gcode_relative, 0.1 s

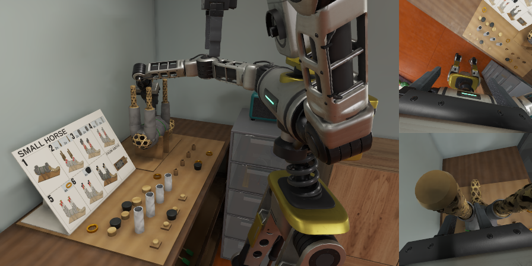R 492 -632 247, -14 -60 -79, -98 22 0, 40. L 274 56 582, 0 0 -100, 0 -100 0, 110. Base. Camera 333 674 648, -6 -92 -40, -100 5 3

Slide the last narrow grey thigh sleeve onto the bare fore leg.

T1 G91 G1 X-0.2 Y-0.5 Z-2.1 A0.0 B0.0 C0.0 S37.4
